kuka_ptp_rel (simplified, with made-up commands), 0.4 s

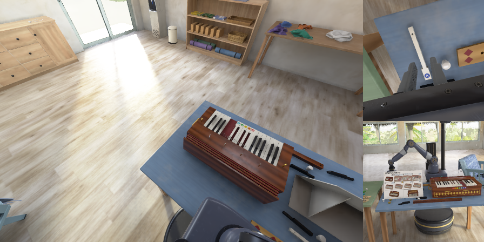R joints 79 57 67 0 56 -82, 169 -539 98, 0 0 -100, -7 100 0, 28. Torso joints 495. Base. Camera 0 197 775, 50 38 -78, 61 -79 0

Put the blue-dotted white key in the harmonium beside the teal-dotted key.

PTP_REL {A1 0.31, A2 1.93, A3 -1.45, A4 0.09, A5 -0.24, A6 -0.88}
